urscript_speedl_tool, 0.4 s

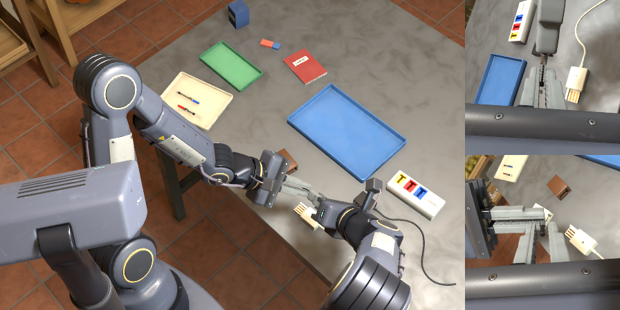R 136 1184 652, -42 53 74, 84 53 10, 14. L 109 1204 685, 82 57 6, -39 62 -68, 7. Camera 2158, -3 84 54, 100 4 0

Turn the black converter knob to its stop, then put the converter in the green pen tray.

speedl(in_tool([0.001, 0.000, -0.001, -0.01, 0.00, 1.71]), a=5) # right
rq_move(222) # right
speedl(in_tool([0.000, 0.000, 0.000, 0.00, 0.00, 0.00]), a=5) # left
rq_move(255) # left
